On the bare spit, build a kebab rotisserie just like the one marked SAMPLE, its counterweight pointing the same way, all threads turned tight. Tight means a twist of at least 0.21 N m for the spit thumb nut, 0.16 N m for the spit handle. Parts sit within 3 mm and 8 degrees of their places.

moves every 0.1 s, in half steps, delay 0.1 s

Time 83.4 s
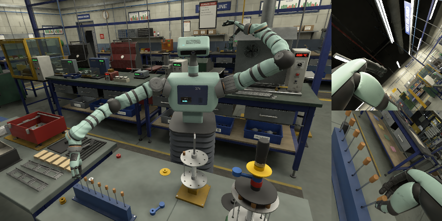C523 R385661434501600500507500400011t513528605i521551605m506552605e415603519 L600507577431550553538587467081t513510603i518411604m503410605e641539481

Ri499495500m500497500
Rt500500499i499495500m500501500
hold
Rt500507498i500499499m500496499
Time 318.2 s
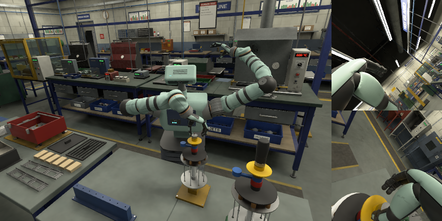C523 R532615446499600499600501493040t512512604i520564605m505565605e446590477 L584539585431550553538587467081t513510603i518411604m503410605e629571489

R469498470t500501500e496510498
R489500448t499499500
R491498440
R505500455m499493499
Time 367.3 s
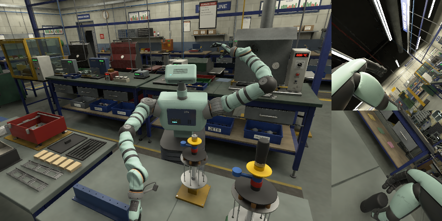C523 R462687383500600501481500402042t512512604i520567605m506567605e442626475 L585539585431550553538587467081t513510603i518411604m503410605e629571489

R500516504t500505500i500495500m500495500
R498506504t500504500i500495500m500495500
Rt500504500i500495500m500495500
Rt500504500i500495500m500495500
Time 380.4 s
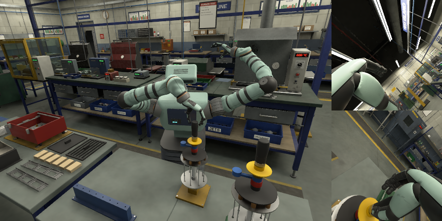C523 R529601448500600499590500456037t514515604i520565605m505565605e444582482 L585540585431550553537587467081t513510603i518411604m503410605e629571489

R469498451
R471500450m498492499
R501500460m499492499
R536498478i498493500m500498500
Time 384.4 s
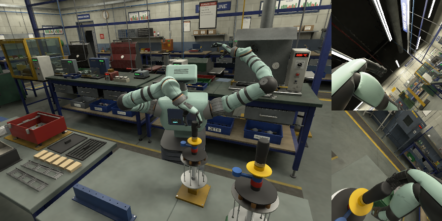C523 R524601439500600500590500456040t513515604i521570606m505566605e443585481 L585540585431550553537587467081t513510603i518411604m503410605e629571489

R543498494i500496500m500499500
R537496526i500499500m500501500e518484503
R526496543e500484507
R521496546
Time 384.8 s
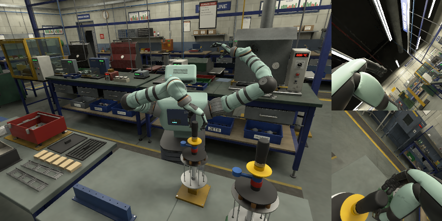C523 R531601438500600500590500456040t508511604i520564605m505564605e449583479 L585539584431550553537587467081t513510603i518411604m503410605e629571489

R507498545t506506500
R474498545t505507500
R457498522t501502500
R461498482
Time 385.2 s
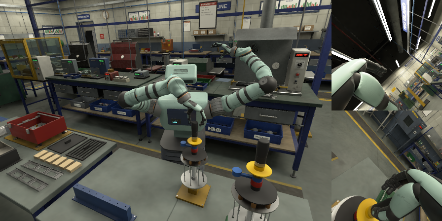C523 R530601447500600499590500456037t513515604i520564605m505564605e445581482 L585540585431550553537587467081t513510603i518411604m503410605e629571489

R468496456
R467500447
R483500454i499498500m499491499
R522500467i498493500m500496500
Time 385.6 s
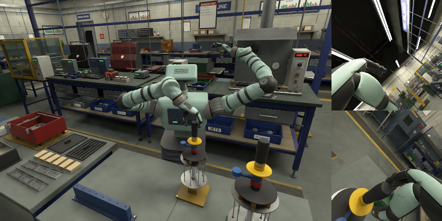C523 R524601439500600500590500456040t513515604i521570606m505566605e443584481 L585540585431550553537587467081t513510603i518411604m503410605e629571489

R543498494m500499500
R536496525i500499500m500501500
R525496544
R522496547
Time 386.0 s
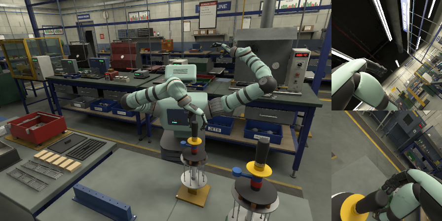C523 R531601438500600500590500456040t508511604i520564606m505564605e449584479 L585539585431550553538587467081t513510603i518411604m503410605e629571489

R507496545t506506500
R474498545t505507500
R456498520t501502500
R461498482
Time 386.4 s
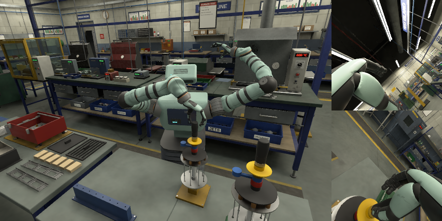C523 R530601448500600499590500456037t514515604i520564606m505564605e445582481 L585540585431550553537587467081t513510603i518411604m503410605e629571489

R469496458t499499500
R467498447
R483500454m498491499
R522500467i498493499
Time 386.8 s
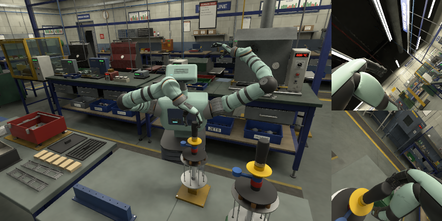C523 R524601439500600500590500456041t513514604i521570606m505566605e443584481 L585540585431550553537587467081t513510603i518411604m503410605e629571489

R543498494m500499500
R536496525i500499500
R524496542i500501500m501501500
R521496546m500501500
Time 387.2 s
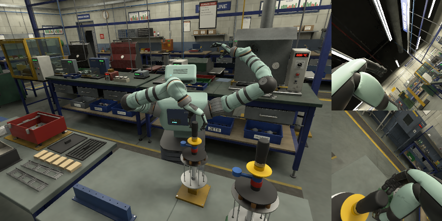C523 R531602439500600500590500456040t508511604i520564605m505564605e449584479 L585539585431550553538587467081t513510603i518411604m503410605e629571489

R508496547t506506500m500501500
R475498546t505507500
R456498520t502502500
R461496482t500500501
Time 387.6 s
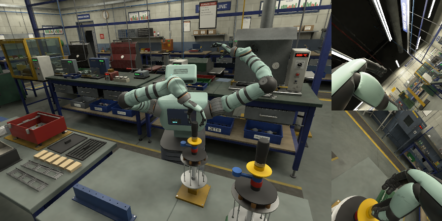C523 R530602448500600499590500456037t514515604i520565605m505565605e445582481 L585540585431550553537587467081t513510603i518411604m503410605e629571489

R469496458t499499500
R467500447m498494499
R484500451m498491499
R520500464i497493500m499494499
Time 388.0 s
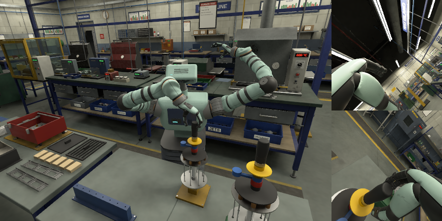C523 R525601439500600500590500456041t513514604i522570605m505566605e443585481 L585540585431550553537587467081t513510603i518411604m503410605e629571489

R542498493m500499500
R535496526i500499500m500501500e517488501
R525496544e500484507
R524496546
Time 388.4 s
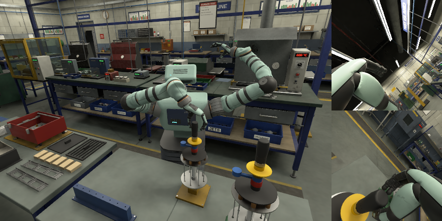C523 R531602438500600500590500456040t508511604i520564605m505564605e449584479 L585539584431550553538587467081t513510603i518411604m503410605e629571489

R514496541t507505500
R492496529t506507500
R474498507t502503500
R471498480t500501500
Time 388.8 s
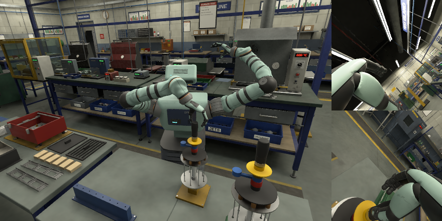C523 R532601446500600499590500456037t514514604i520564605m505564605e447582481 L585540585431550553537587467081t513510603i518411604m503410605e629571489

R479498473t499499500
R490498487
hold
hold
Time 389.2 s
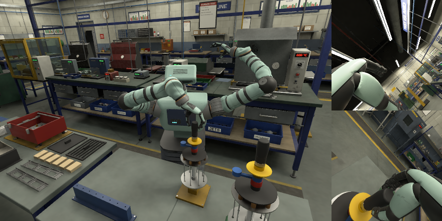C523 R528602441500600500590500456038t513514604i520564605m505564605e446583480 L584539585431550553538587467081t513510603i518411604m503410605e629571489

hold
hold
R498498501t499502500i500498500m500498500
Rt499508500i500492500m500492500
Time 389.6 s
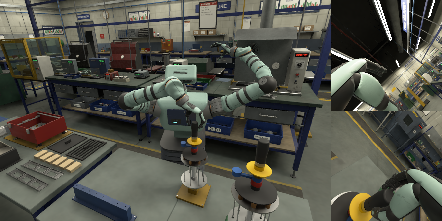C523 R528602441500600500590500456038t513514604i520564605m505564605e445583481 L585539585431550553538587467081t513510603i518411604m503410605e629571489

R499496503t500503500i500499500m500499500
Rt501515497i499494499m500494498
Rt500502500i500496500m501500500
Rt500497501m500501501
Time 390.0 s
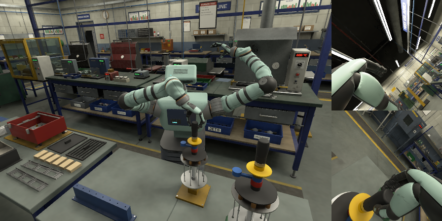C523 R529602441500600500590500456026t513520604i520559605m505560604e446583480 L585539585431550553538587467081t513510603i518411604m503410605e629571489

Rt501509498i500496499m500496499
Rt502525492i499490497m499489496
Rt503528490i498488496m499487495
Rt502524492i498489497m500490497
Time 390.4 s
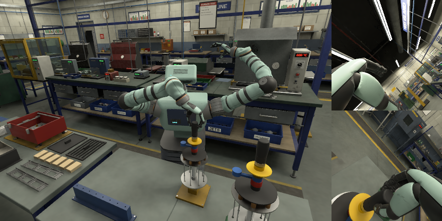C523 R529602441500600500590500456024t513521604i520558605m505558604e446583480 L585539585431550553538587467081t513510603i518411604m503410605e629571489

Rt502526491i498486496m500487496
Rt502526490
Rt502527489m500487495
Rt502528489m500487495
R499498503
hold
Rt502529488i498485495
Rt503530487m500486494
Rt503531487i498484495m500485494
Ri498485495
R500498504500512500500t502530487m499486494
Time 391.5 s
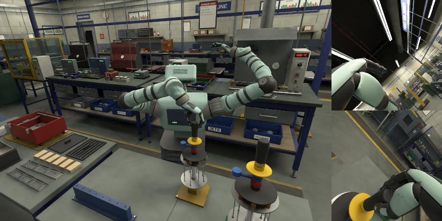C523 R529601441500600500590500456023t513522604i520557605m505558605e446583480 L584539585431550553538587467081t513510603i518411604m503410605e629571489

R500498504500532500500t502530488
R499496503500546500500
R499496503500550500500t505529489i497487496m500486495
R498498501500550500500t507528489i497488496
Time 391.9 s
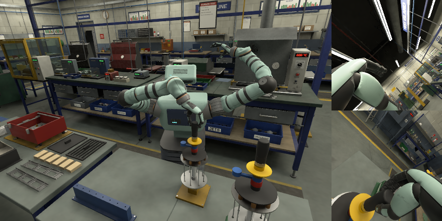C523 R529601442500600500579500438022t509522604i521556605m505558605e446578483 L584539585431550553538587467081t513510603i518411604m503410605e629571489

R497496499500550500500t509527490i498489497m499486495
R496496500500550500500t510526491i498490497
R496498500498552501500t511525491m499487495
R496496500498540501500t512524492i497491497
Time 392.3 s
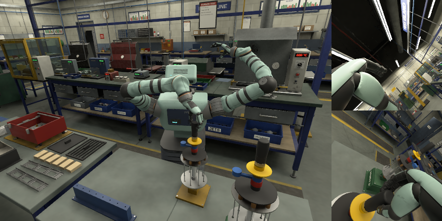C523 R529601442500600501551500414022t506522604i521555605m506559605e448570488 L585539585431550553538587467081t513510603i518411604m503410605e629571489

R494496501500520500500t513523492
Rm498487495
Rt514522492
Rt515522492
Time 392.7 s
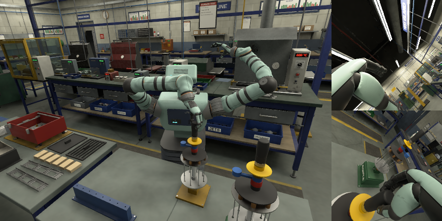C523 R529601441500600500534500406022t506522604i521556605m507559605e451566490 L585539585431550553538587467081t513510603i518411604m503410605e629571489

R494498501500510500500t515523492
R497498502500528500500t515525491i497489497
R498496504501540502500t514527489i497487496m499487495
R498496504501542502500t515527489
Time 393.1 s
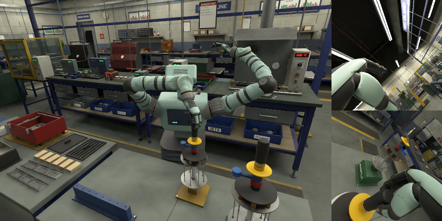C523 R529601441500600500526500403022t507522604i521556605m505558605e453564491 L584539585431550553538587467081t513510603i518411604m503410605e629571489

R500496504498534501500t516526490
R500496504m500490496
hold
Rt518524491m501492497
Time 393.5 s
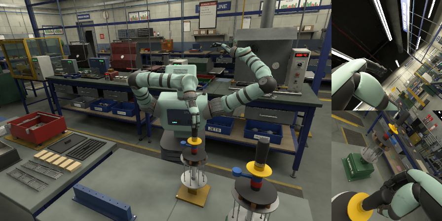C523 R528601441500600500504500400021t507523603i521557605m504556604e458560495 L584539585431550553538587467081t513510603i518411604m503410605e629571489

Rt517523491
R502496503500500500500m500493498
R502496503
hold
